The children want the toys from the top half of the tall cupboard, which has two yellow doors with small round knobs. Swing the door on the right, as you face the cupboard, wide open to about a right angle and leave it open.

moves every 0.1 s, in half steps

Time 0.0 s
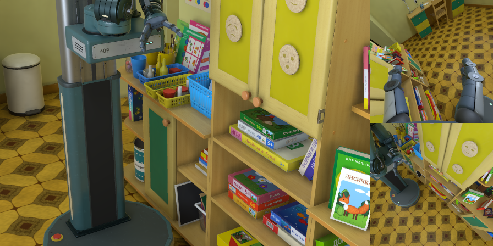C526 R482644699523542412405531490106t500437622i510562623m490562623e458568727

R498500499t500501500i500499500m500499500
R500500500506502499500t500509500i500491500m500491500
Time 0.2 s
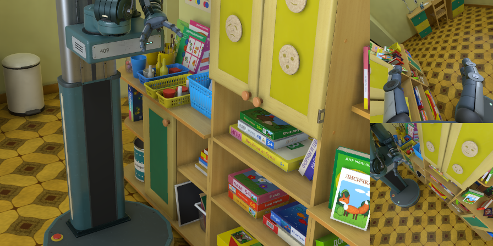C526 R482644699523542412405531490106t500437622i510561623m490561623e458568727

R504502501515508496500t500512500i500488500m500488500
R510506500526514491500t500511499i500489499m500489499
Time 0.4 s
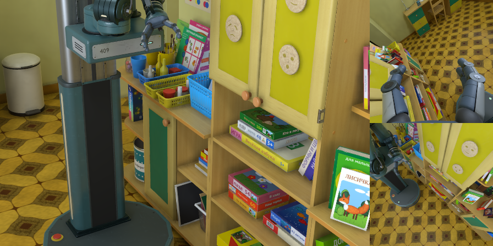C526 R483645699521548414406533496092t500446623i510552624m490552624e457567725

R516508499535518488500t500508499i500490499m500490499
R519510497542522485500t500507500i500489500m500489500
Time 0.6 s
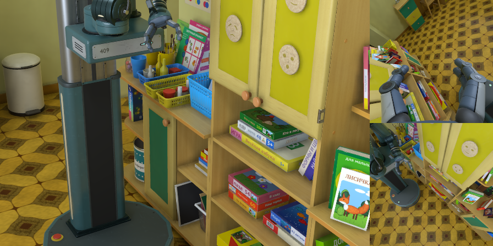C526 R485646699517558421408537508081t500451622i510547623m490547623e456565720

R523514494544526482500t500506500i500495500m500495500
R529518496545526480500t500506500i500495500m500495500
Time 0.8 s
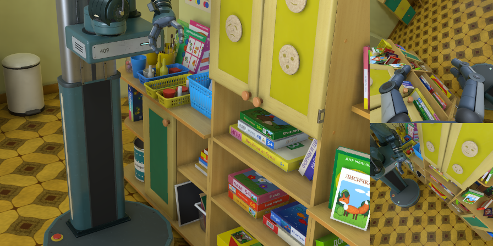C526 R487648698514570430412541524074t500455622i510543623m490543623e454564714

R536522498546524479500t500500501i500499500m500499500
R543526498546522479500t500503501i500492500m500492500
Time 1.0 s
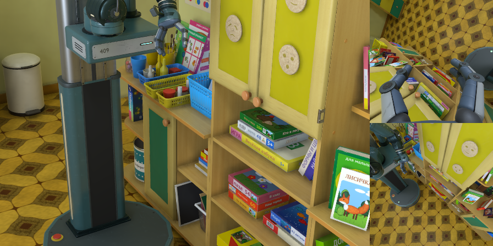C526 R492651699514580441418542538072t500455623i510541623m490541623e452563710

R550532498548520477500t500501500i500499500m500499500
R558538497549516475500t500502499i500498500m500498500
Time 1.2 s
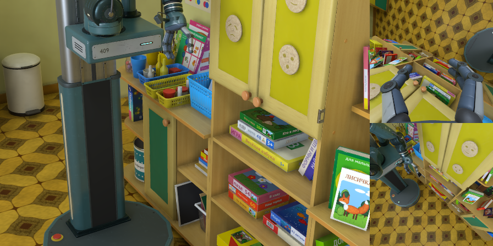C526 R498655699517588455425541552067t500457623i510539623m490539623e452563708

R564544496550514474500t500512499i500493500m500493500
R567548498550512474500t500502500i500501500m500501500
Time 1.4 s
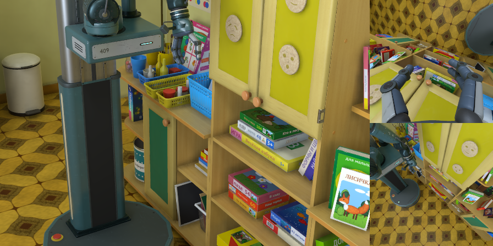C526 R505660698523593471431537563059t500462622i510536623m490536623e454564705

R572550499550508474500
R562542499542506478500t500496500
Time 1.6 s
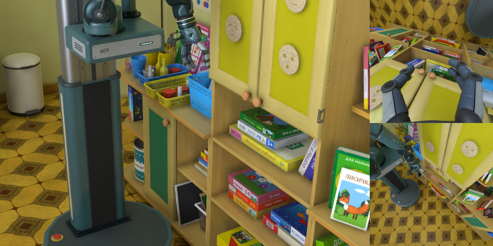C526 R513666698531594486436531571063t500460623i510538623m490538623e459566703

R543530498530504482500
R527522499521502488500
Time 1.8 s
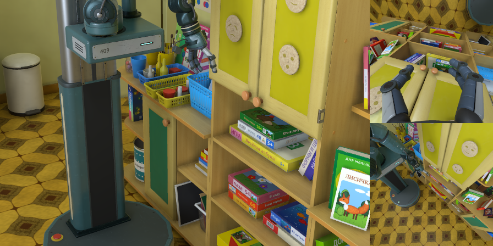C526 R518668698536593495439528574066t500459623i510539623m490539623e463568701

R524518497518502488500i500501500m500501500
R526518498517502490500
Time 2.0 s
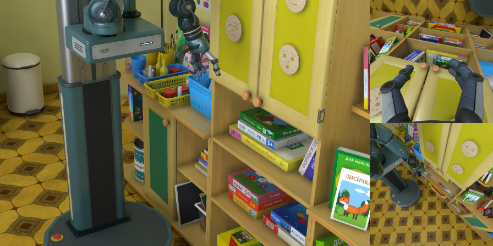C526 R520671698539592501441525577066t500459622i510540623m490540623e468568699

R529520501521502488500
R544532499531502480500
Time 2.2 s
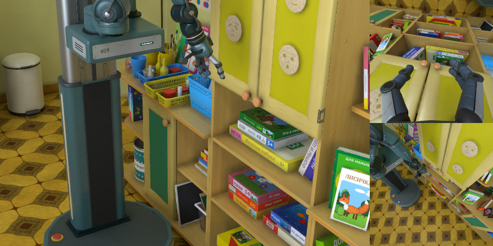C526 R525673699544590508442521579066t500459622i510540623m490540623e473569698

R558544497543504474500
R564550496546504469500
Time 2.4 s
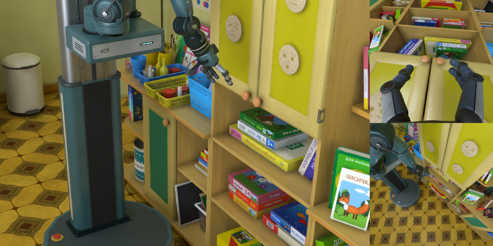C526 R532678699553582522445513583066t500459622i510540623m490540623e481575693

R564548496546502466500
R557542498540502467500
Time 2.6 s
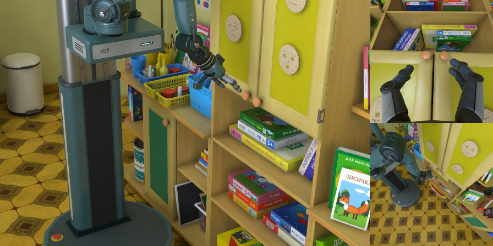C526 R539683699562571534447506584066t500459622i510540623m490540623e488585686

R547536499533502470500
R533528498524502476500
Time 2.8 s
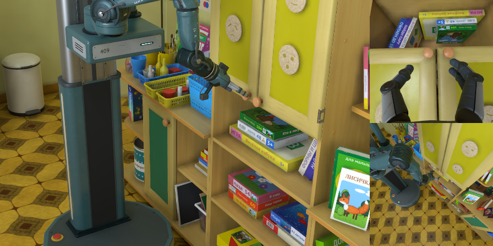C526 R544687699569560541448501585066t500459622i510540623m490540623e492594681

R523520499517502480500
R514512500510502485500
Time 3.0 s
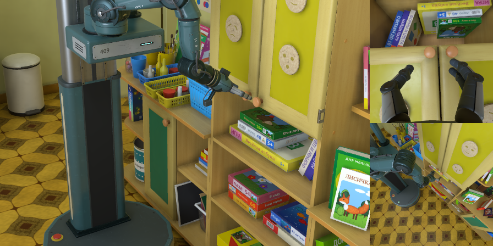C526 R546689699573553544448500586066t500459622i510540623m490540623e494601679

R507506500507500490500
R503502500
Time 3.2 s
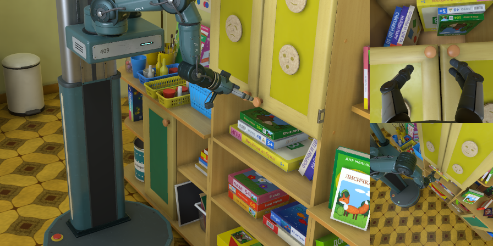C526 R547689699574550545448500586066t500459622i510540623m490540623e494604678

hold
hold
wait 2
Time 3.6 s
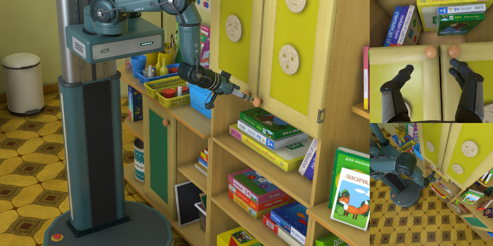C526 R547689699574550545448500586066t500459622i510540623m490540623e494604678

hold
R496496502
hold
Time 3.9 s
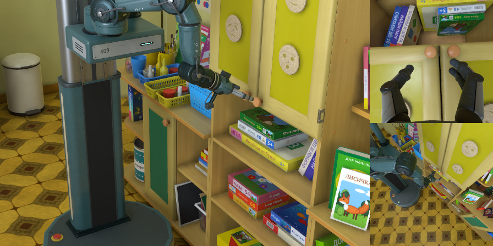C526 R547689699574550545448500586066t500459622i510540623m490540623e494604678

hold
R499500502t500501500i500499500m500499500
R505506506t500505500i500495500m500495500
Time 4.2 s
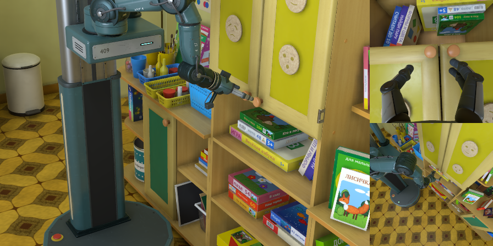C526 R547689699574550545448500586066t500459622i510540623m490540623e494604678

R516514511
R527522517i500495500m500495500
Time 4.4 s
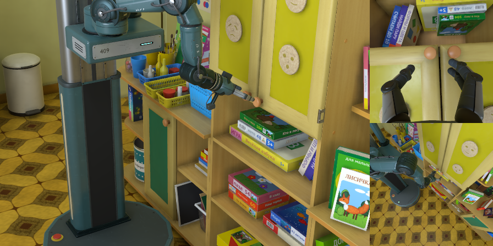C526 R549691700574550545448500585060t500463622i510537623m490537623e496606679

R534528521i500495500m500495500
R533528523t500503500i500495500m500495500
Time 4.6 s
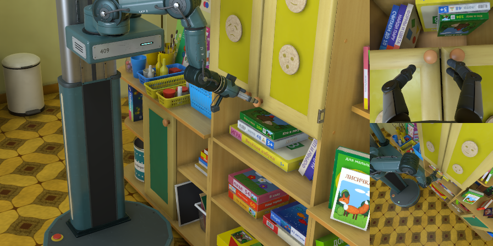C526 R553694702574550545448500585056t500464622i510534623m490534623e499609681

R530524521t500504500i500495500m500495500
R523516516t500504500i500495500m500495500
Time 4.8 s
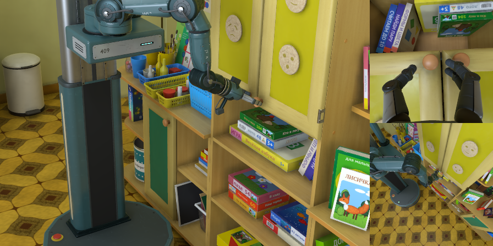C526 R557697704574550545448500585051t500466622i510531623m490531623e501612683

R516510511500500500500t500505500i500495500m500495500
R509506508t500505500i500495500m500495500
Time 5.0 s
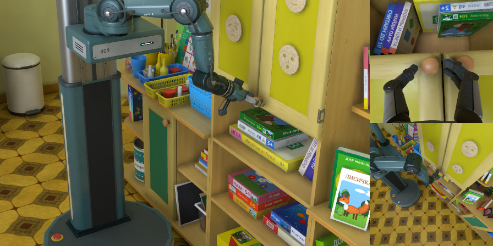C526 R559698706574550545448500585046t500468622i510529623m490529623e502614684

R504504505t500505500i500495500m500495500
Rt500505500i500495500m500495500
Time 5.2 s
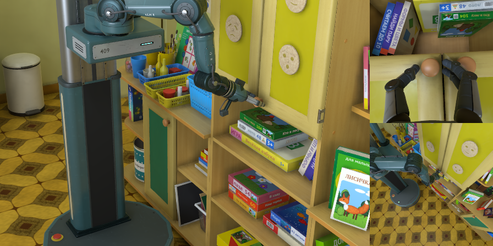C526 R560699706574550545448500585040t500471622i510526623m490526623e503614685

R497498500t500505500i500495500m500495500
Rt500506500i500495500m500495500
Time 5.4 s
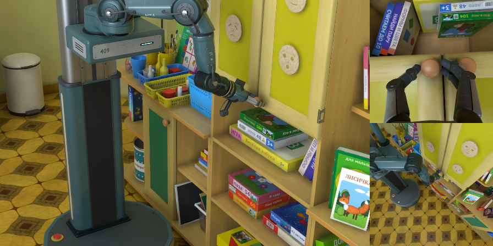C526 R560699706574550545448500585035t500474623i510523623m490523623e503614685

Rt500506500i500495500m500495500
Rt500500499i500495500m500495500
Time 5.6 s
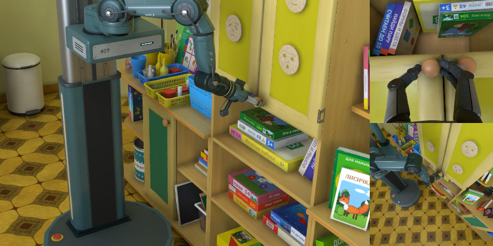C526 R560699706574550545448500585030t500476623i510520623m490520623e503614685

Ri500495500m500495500
Ri500500499m500495500
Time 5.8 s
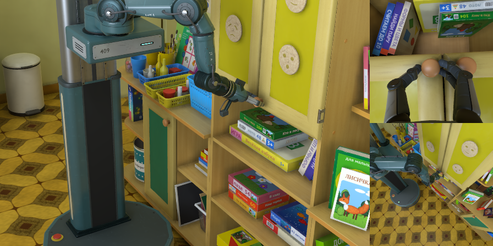C526 R560699706574550545448500585029t500475622i510519624m490518623e503614685

Rm500495500
Rt500500501i500501500m500495500
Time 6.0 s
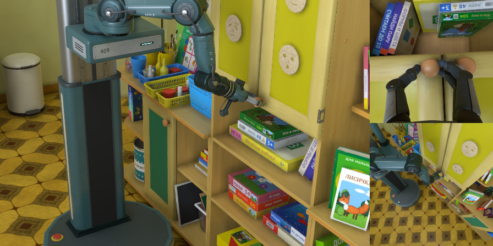C526 R560699706574550545448500585029t500474622i510519623m490515623e503614685

Rm500494500
Rt500504499i500497499m500497498
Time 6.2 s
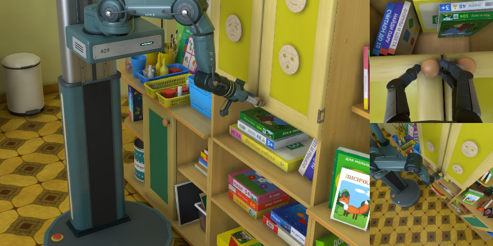C526 R560699706574550545448500585028t500474623i510520623m490513624e503614685

R494498498t500511497i500492498m500493497
R492498494500498500500t500512496i500491497m500492496
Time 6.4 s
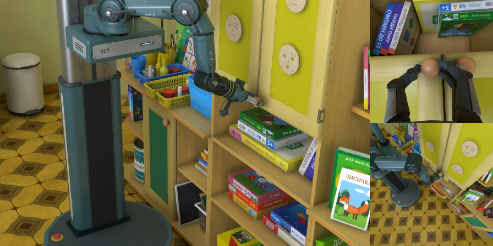C526 R560699706574550545448500585025t500475622i510518623m490513623e503614685

R484498489500496500500t500513496i500491497m500490496
R474498482500494500500t500515495i500489496m500488494
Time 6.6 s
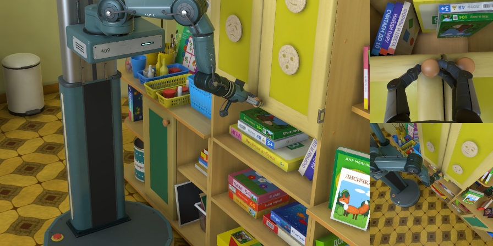C526 R558699705573550547446500584024t500476622i510518622m490512623e502614684

R462498471500492500500t500517494i500487496m500486494
R456498462500488500500t500520493i500486496m500485494
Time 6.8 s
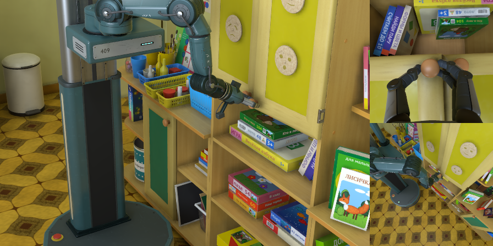C526 R554699702571550549443500582024t500476622i510517622m490511622e500614680

R451498449500484500500t500522491i500485494m500484493
R447498439500482500500t500523491i500484494
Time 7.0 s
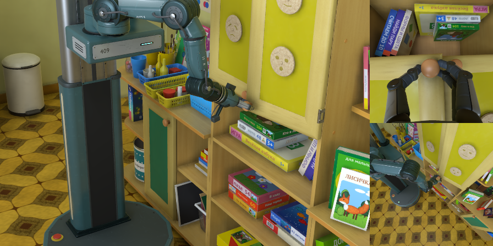C526 R549699696568550554438500578023t500477622i510517622m490511622e496615675

R446498431501482498500
R451498427501482498500
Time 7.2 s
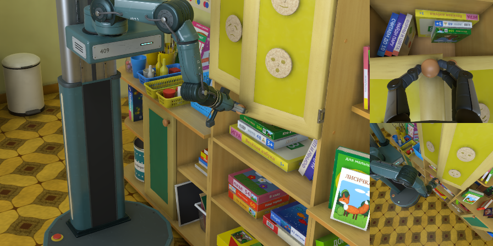C526 R543699689564550559432500574022t500477622i510517622m490511622e491616668

R458498431500484500500
R468498441500486500500
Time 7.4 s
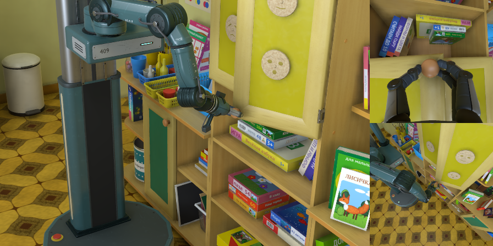C526 R539699682560550562428500569022t500477622i510517621m490511622e487617663

R479498456500490500500
R486498471500494500500
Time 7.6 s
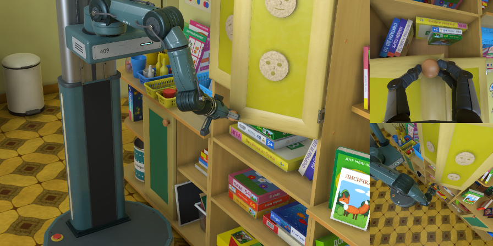C526 R537699678557550565425500566022t500477622i510517621m490511622e484619660

R493498485
hold
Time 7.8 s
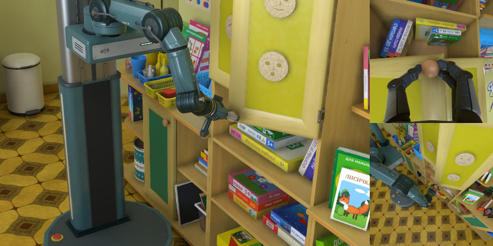C526 R537699677557550565425500566022t500477622i510517621m490511622e484620659

hold
R498498499t500517494i500488497m500488495
R498498496t500506498i500496499m500496498
R495496494t500499500i500501500m500501500
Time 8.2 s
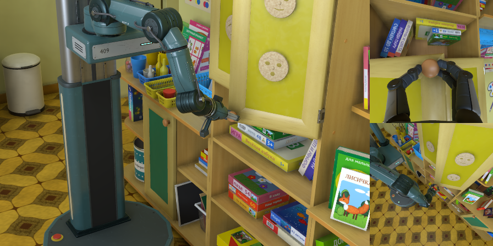C526 R537699676557550565425500566023t500477622i510517622m490512623e484620659

R493494493500504500500t500498500i500502500m500502500
R489490492501510498500t500497500i500502500m500502500
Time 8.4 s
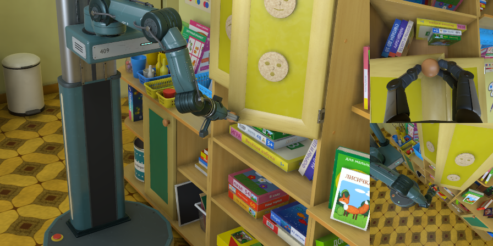C526 R536698675557550565425500567027t500475622i510519622m490513623e483620659

R483484493501514498500t500496500i500503500m500504500
R478480500500520500500t500487500i500512501m500519500
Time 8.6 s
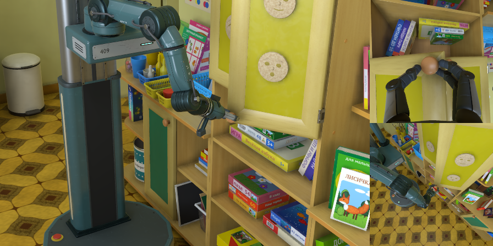C526 R535697674561550562429500570029t500473622i510520622m490515623e481617658

R475478507500524500500t500480500i500521501m500526500
R480478515500528500500t500486500m500523500
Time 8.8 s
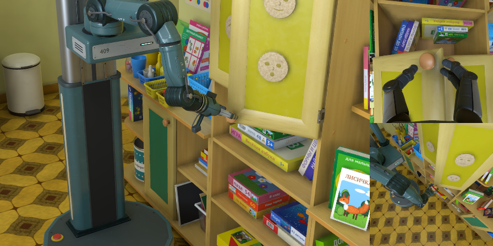C526 R533695675566550556436500576050t500464622i510530623m490528623e480613658

R486478520500532500500t500494500
R494482525500534500500
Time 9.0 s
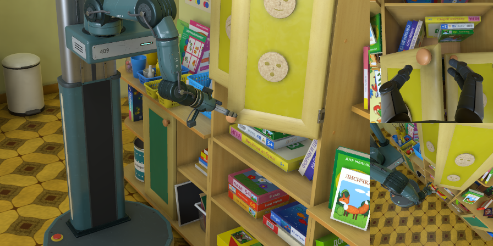C526 R532693677572550548445500584067t500457622i510539623m490539623e479608660

R501486530500536500500
R507488529500536500500
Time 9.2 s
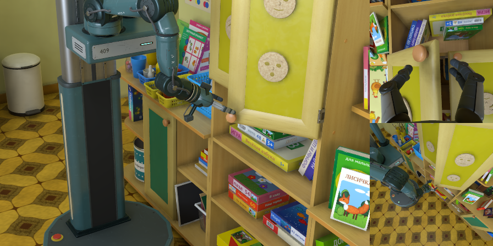C526 R532691679578550538456500590069t500457622i510541623m490541623e481606663

R513490526500538500500i500501500
R517496521501538498500
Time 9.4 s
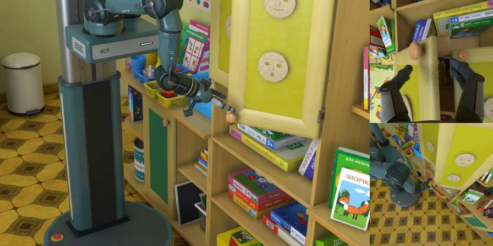C526 R533690682582550527469500595069t500458622i510541623m490541623e485604668

R519498515500538500500
R517498504500536500500
